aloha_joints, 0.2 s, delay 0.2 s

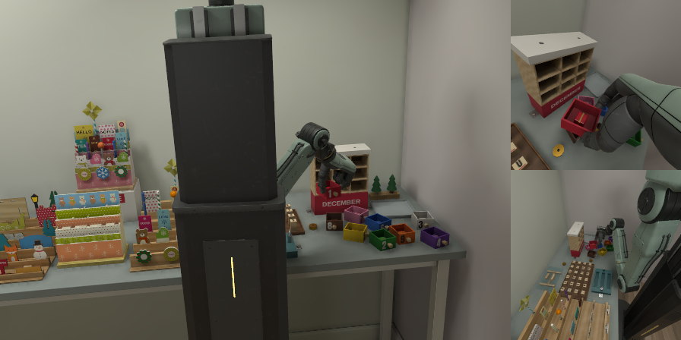R joints 62 -7 141 13 -96 14, 333 -305 167, 27 14 -95, 42 -91 -1, 32, tips 20 21 148, 20 91 150, 8 54 76, -13 52 68. Torso joints 665. Base. Camera -1219 -98 781, 94 3 -33, 1 -100 -5
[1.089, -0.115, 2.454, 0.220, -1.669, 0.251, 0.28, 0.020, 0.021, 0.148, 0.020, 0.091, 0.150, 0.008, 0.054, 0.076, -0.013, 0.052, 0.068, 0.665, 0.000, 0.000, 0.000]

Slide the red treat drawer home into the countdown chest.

[0.799, -0.015, 2.480, -0.140, -1.767, 0.631, 0.15, 0.021, 0.034, 0.147, 0.022, 0.078, 0.148, 0.008, 0.053, 0.076, -0.013, 0.052, 0.068, 0.665, 0.000, 0.000, 0.000]
